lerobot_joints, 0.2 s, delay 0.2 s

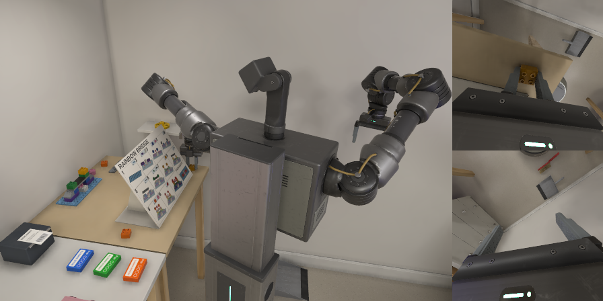R joints 130 18 -122 87 -74 38 153, 563 -205 277, 0 0 -100, 0 100 0, 110. L joints -30 113 -10 113 -45 4 -35, 333 572 17, 0 0 -100, 44 -90 0, 31. Torso joints 670. Base. Camera -767 -365 833, 75 49 -45, 56 -83 1
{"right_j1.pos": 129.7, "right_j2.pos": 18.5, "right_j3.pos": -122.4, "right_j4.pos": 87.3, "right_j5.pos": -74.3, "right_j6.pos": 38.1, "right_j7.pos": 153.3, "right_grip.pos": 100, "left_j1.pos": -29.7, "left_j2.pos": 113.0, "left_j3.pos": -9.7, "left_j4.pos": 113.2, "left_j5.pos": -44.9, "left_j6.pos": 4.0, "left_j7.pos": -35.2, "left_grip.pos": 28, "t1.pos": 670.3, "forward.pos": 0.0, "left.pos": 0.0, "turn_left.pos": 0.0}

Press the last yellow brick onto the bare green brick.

{"right_j1.pos": 129.7, "right_j2.pos": 18.6, "right_j3.pos": -122.4, "right_j4.pos": 87.5, "right_j5.pos": -74.3, "right_j6.pos": 38.0, "right_j7.pos": 153.3, "right_grip.pos": 100, "left_j1.pos": -20.0, "left_j2.pos": 116.1, "left_j3.pos": -14.4, "left_j4.pos": 115.7, "left_j5.pos": -47.7, "left_j6.pos": 8.2, "left_j7.pos": -34.1, "left_grip.pos": 0, "t1.pos": 670.4, "forward.pos": 0.0, "left.pos": 0.0, "turn_left.pos": 0.0}
